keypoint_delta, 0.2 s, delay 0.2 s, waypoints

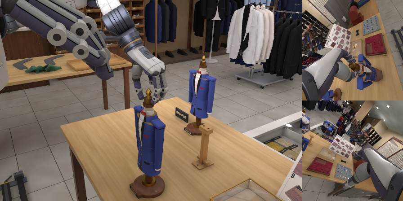R -105 92 238, 31 94 12, 88 -34 33, 96, tips 15 -12 123, 21 106 124, 4 106 125, -13 107 122, -28 104 102. L -8 289 679, 0 100 0, -85 0 53, 29, tips 15 -25 124, 23 -69 126, 7 -69 126, -10 -40 66, -21 -39 59. Camera 1458, 0 40 92, 100 0 0

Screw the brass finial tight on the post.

R501500500500500501500500501t500500500 L502500501498500460501500536t500500500i500500500m500501500r500500500l500500500
